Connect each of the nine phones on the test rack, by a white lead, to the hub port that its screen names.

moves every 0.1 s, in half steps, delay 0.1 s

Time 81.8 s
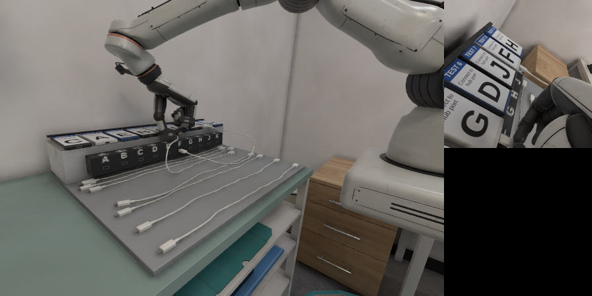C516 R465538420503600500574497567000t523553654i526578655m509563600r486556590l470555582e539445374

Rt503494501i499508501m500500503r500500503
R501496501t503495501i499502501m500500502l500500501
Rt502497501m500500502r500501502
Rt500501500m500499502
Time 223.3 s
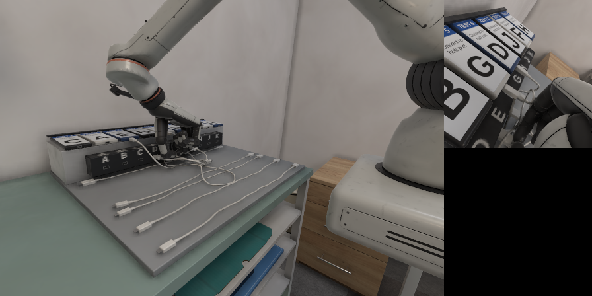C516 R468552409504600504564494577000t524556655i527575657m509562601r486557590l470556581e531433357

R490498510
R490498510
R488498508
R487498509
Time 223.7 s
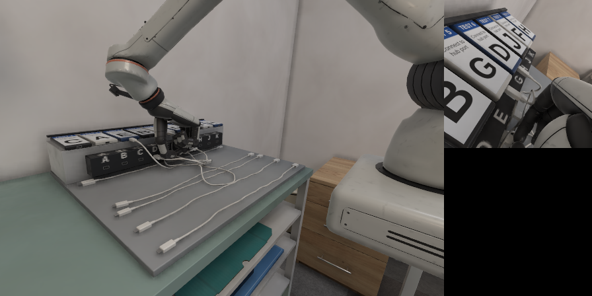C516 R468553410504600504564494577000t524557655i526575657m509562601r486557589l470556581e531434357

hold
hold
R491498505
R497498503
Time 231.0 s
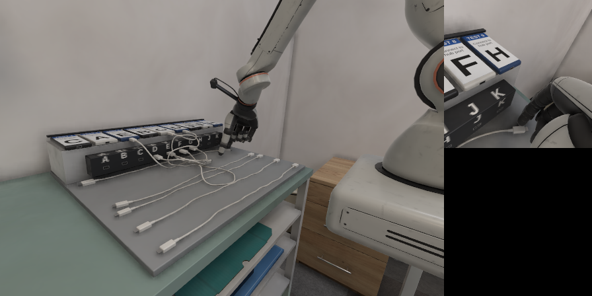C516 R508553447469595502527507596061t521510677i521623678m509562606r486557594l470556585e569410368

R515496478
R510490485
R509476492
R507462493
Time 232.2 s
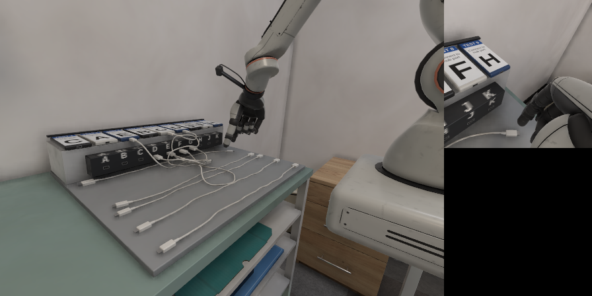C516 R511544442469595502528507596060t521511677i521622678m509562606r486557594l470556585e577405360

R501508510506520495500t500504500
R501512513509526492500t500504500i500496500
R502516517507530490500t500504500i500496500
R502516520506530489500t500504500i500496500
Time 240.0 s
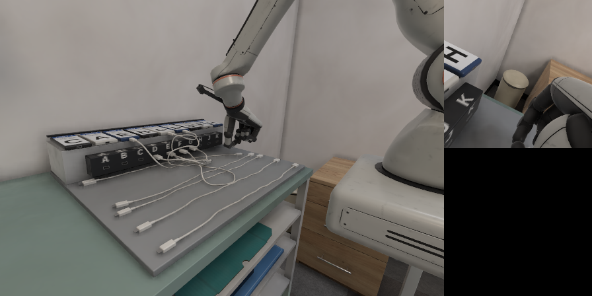C516 R514552447488597520565492576000t524557653i528573655m509562595r486559585l469558577e559415368

R504492496t502512493i501489492m500500497r500501497l500501498
R509480489499500499500t501502497i500500497m500499503r500499502l500499502
R512462478497498497500t500491501i499511501m499500509r500496506l500499505
R514442462496500496500t499487503i494516503m499500509r500498509l501498509
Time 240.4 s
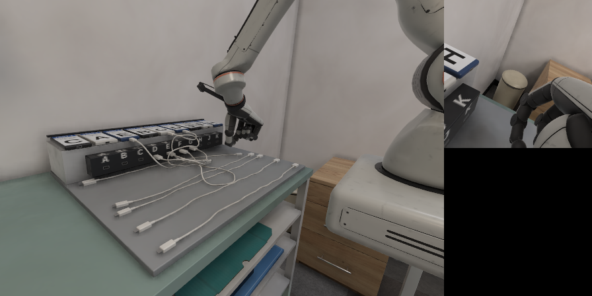C516 R515550445489597519565492576000t525558651i531573654m509562595r486559584l469557576e560414366

R509440445495500494500t499488503m500500509r500499507
R494452429495500494500t500494501i498506501r500501505l501498504
R480470420493500493500t500499500i499501500m500500503r500500503l501499502
R466480414492500491500t500501500i499499500
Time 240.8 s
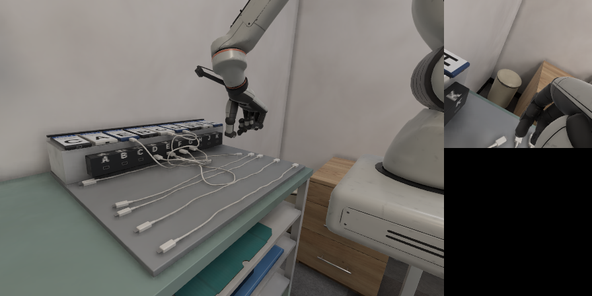C516 R515539432492598516564492576008t524545654i526587657m509562605r486557593l470555584e568408358

R450490426490500493500t500502501
R432500445490500493500
R416508466490500493500
R406514481492500494500t500501500
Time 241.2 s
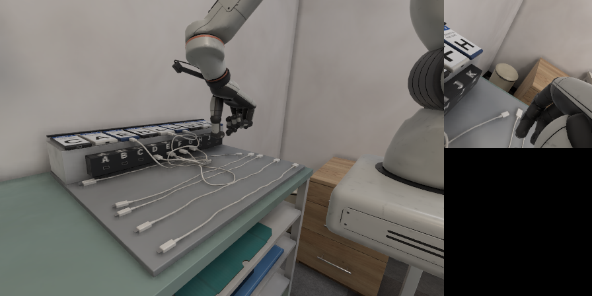C516 R501537417499599511564492577006t524547655i526587657m509562605r486557594l470555585e559411354

R403522490490500495500
R410530491490498495500
R431532493493498496500
R459528497
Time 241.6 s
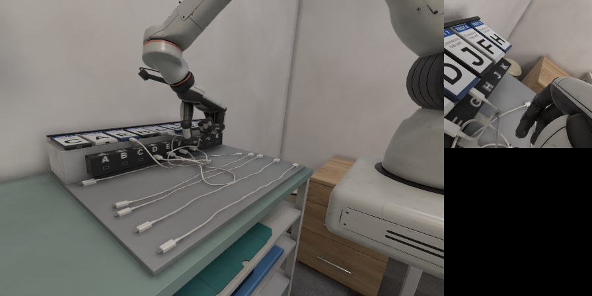C516 R483542415504600506564493577005t524548655i526587657m509562605r486557594l470555585e546419357

R480518499t500501500
hold
R499500501499500501500
R501498501i499499500
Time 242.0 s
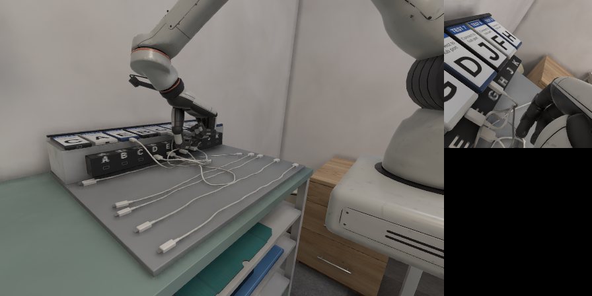C516 R479546415504600504563494577005t524548655i526587657m509562605r486557594l470555585e540424358

hold
hold
R500506506
R494512514i500498500
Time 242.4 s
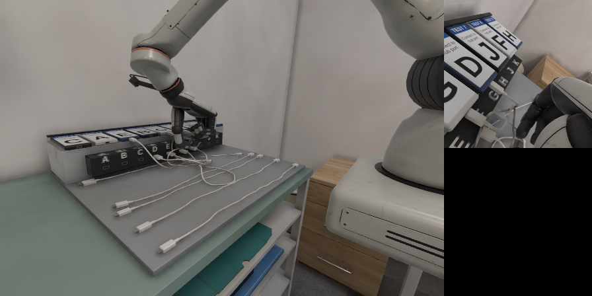C516 R479546415504600504563494577004t524549655i525586657m509562605r486557594l470555585e540424358

R491520520i500498499
R489522521
R494520514
R498518507i500499500
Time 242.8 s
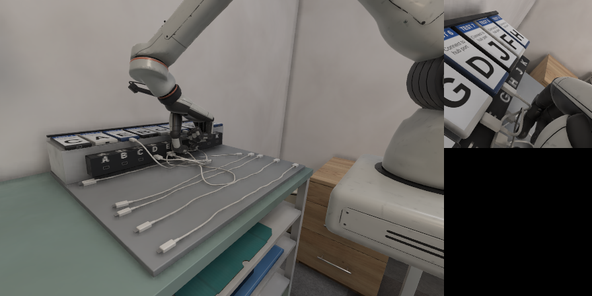C516 R477551419505600504563494577004t524549655i525585657m509562605r486557594l470555585e536429361

R501514501
R503510500t501500500
hold
hold
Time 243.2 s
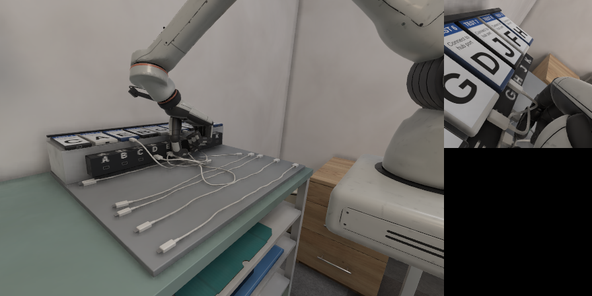C516 R477553419504600504564494577003t524549654i525585656m509562605r486557594l470555585e535430361

hold
Rt500504500i500495500
hold
hold
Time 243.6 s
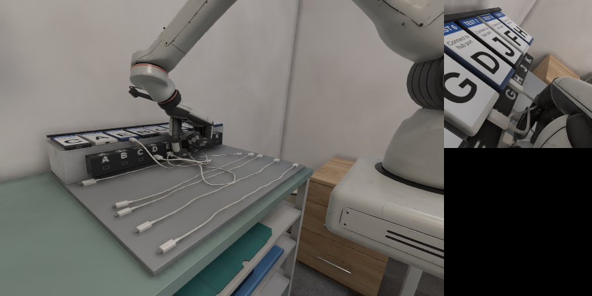C516 R476553419504600504564494577000t524551655i525583658m509562605r486557594l470555585e535430361

Rt500499500
Rt501506497i501492496m500500498r500500498l500501498
Rt502513494i503485492m500500495r500500496l501500496
Rt503520490i504480488r500500496
Rm500500495r500500496l501501496
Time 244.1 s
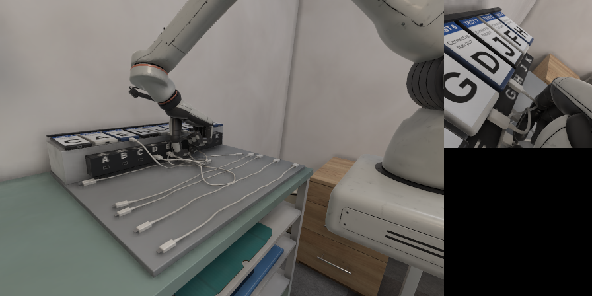C516 R477554419504600504564494577000t524554653i526580657m509561602r486557591l470555582e535430361

Rt503515493m500500496r500500496l501501496
Rm500500496r500500496
Rt501513494i499484490m500500496r500501496l500501497
Rt501514494i498483490m500500496r499501496l500501497
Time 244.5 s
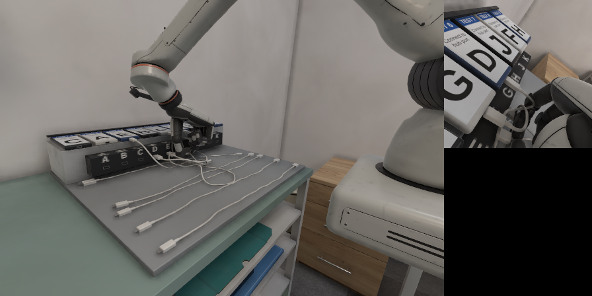C516 R477553419504600505564494576000t526558651i531578656m509562597r486557587l471556578e536430361

Rm500500496r499501496l500501497
R500498503t503514494m500500496r499501496l500501497
Rt502515493i501482488m500501497l500501497
Rm500502497r500502498l500501498
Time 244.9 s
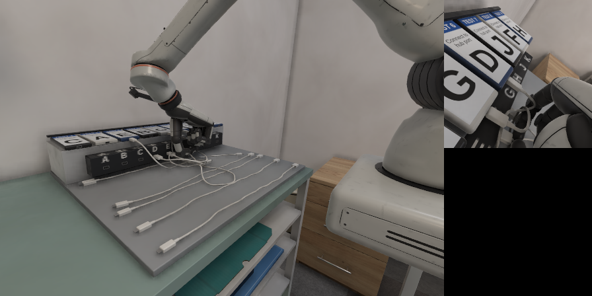C516 R477554419504600504564494577000t525558652i530577657m509562591r486558582l469558574e535430361

Ri501481488l500501499
Rr500502499
Rr499502499
Rt504516492
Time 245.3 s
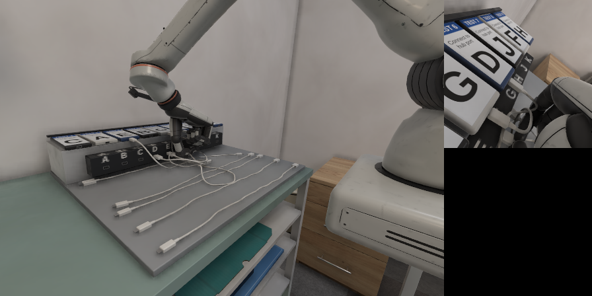C516 R476553419504600504563494577000t523558652i526577657m509564589r486560580l469559572e535430361

R500498500
R499496499
R497494497
R496494498
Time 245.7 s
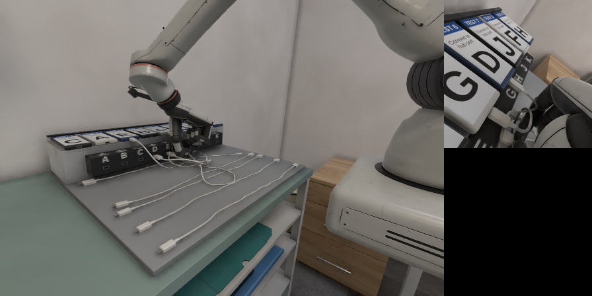C516 R476553419504600504563494577000t523558652i526577657m509564589r485561580l469559572e535430361

R494496500
R494496503
R493496507
R491496508
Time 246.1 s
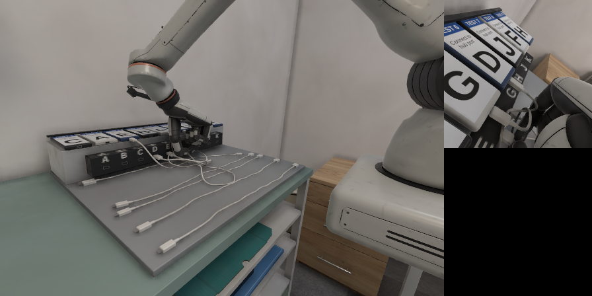C516 R475553419504600504564494577000t523558653i526578658m509564589r485561580l469559572e535430361

R491496508
R490496510
R488496511
R488496511
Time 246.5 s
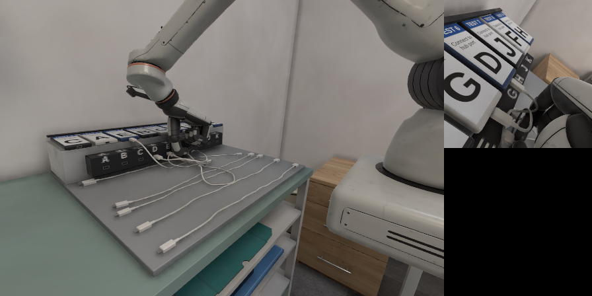C516 R475553419504600504564494577000t523558653i526578658m509564589r485561580l469559572e535431361

R488496511
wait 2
R491496508
R494496505
R496496504t504510495i503487491m500500503r500499502l501499502
Rt503499499i501498496m500500506r500499505l502497508
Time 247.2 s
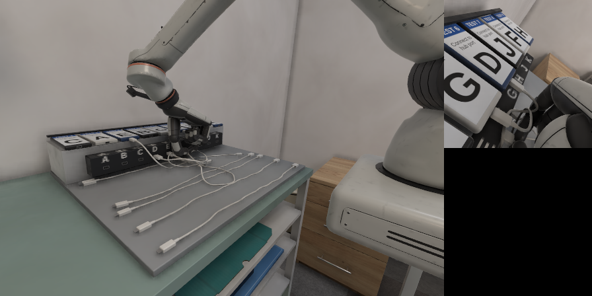C516 R475553419504600504564494577000t523558653i526578658m509564589r485561580l469559572e535430361

Rt502492502i500506499m500496512r500499509l501498506
Rt502490502i499507499m500498512r500498507l501498509
Rt502490503i499507500r500499503
Rt503492502i499504500m500502505r500500503l501498504
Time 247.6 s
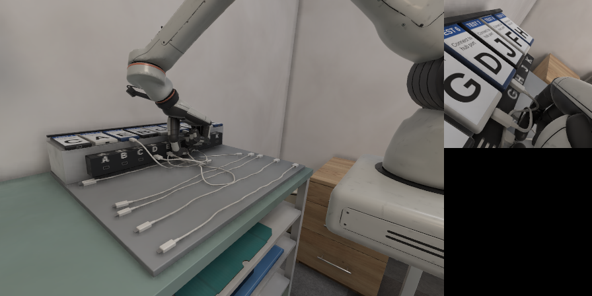C516 R475553419504600504564494577000t523552653i526584656m509561602r486558589l470556581e535431361

Rt503494502m500501503r500500503l500500502
hold
Rr500500503
Rt501503500i500499500r500499502
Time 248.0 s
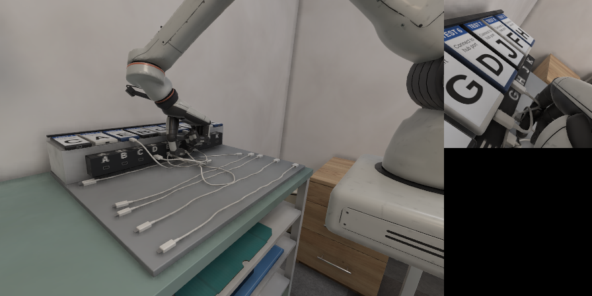C516 R474553419504600504563494577006t524547655i525587656m509562605r486558592l469556585e535431361

R501496501t501506499i501497499m500500497r500500499l501500497
R503492500t501509497i501494497m500499495r500500496
R506484497t501508497i501494497l501501496
R509476495t500505498i500497499m500500495r500500496l501501496
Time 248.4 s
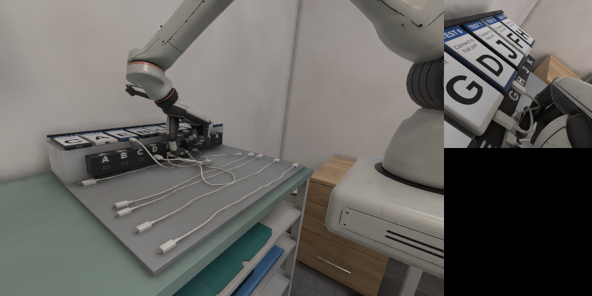C516 R475552419504600504563494577000t524551654i526583655m509561602r486558590l470556582e535430361

R513468491t500495502i499503503m500500503r500500503l500500503
R519468488t500494502m500500503r500500503l500500502
R516480491i499504503r500500503
Ri500502501m500501503r500500503l500499502
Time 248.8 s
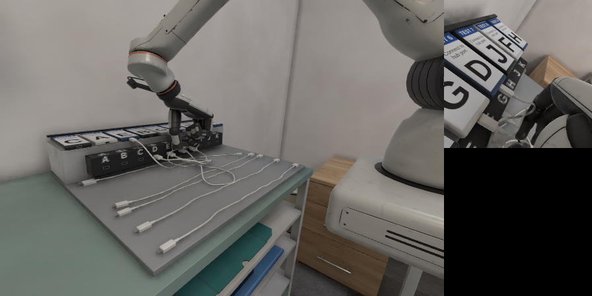C516 R477546417504600504563494577002t524550654i525585657m509561603r486558592l470556583e539425359

Ri500501500l500499502
Ri500499499
hold
R506498503l501500500 B500502500
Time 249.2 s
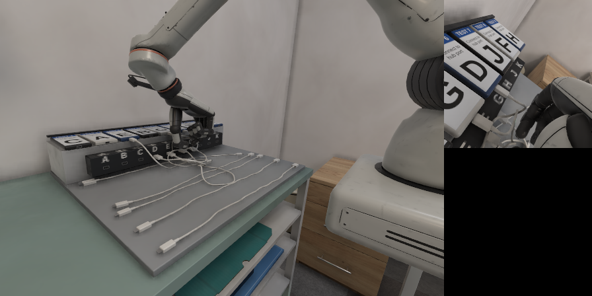C516 R477546417504600504563494577004t525549654i525586657m509562605r486557594l469555585e539426359

R508498509 B500505500
R512498513 B500508500
R515498516 B500511500
R518498519 B500513500
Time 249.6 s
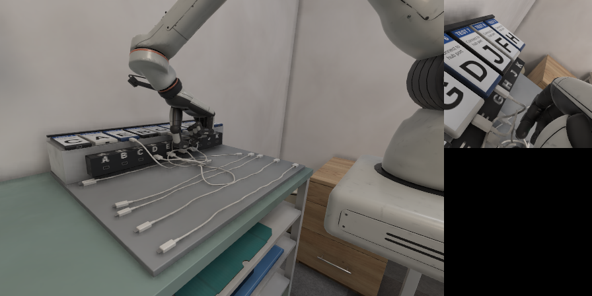C516 R478546417504600504563494577003t525549654i525585657m509562605r486557594l470555585e538425357

R518498519 B500513500
R519498518 B500512500
R518498516 B500511500
R512498513 B500509500
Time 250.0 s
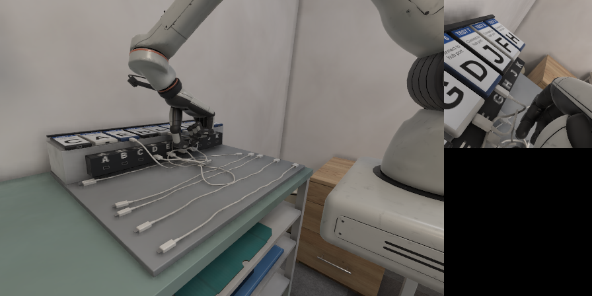C516 R477546417504600504563494577003t525549654i525585657m509562605r486557594l470555585e536424355

R508498509 B500506500
R506498503
hold
hold
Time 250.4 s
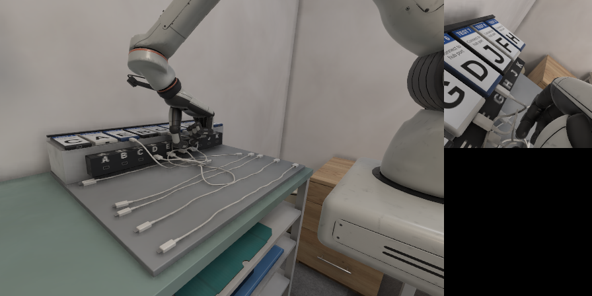C516 R477546417504600504563494577003t525549654i525585657m509562605r486557594l470555585e536424354

hold
R504498499t500499500i500500499
R512494489501502501500t500493500i500506499
R523488475503504503500t499488500i498511500
R537478455505508506500t499484502i498516502
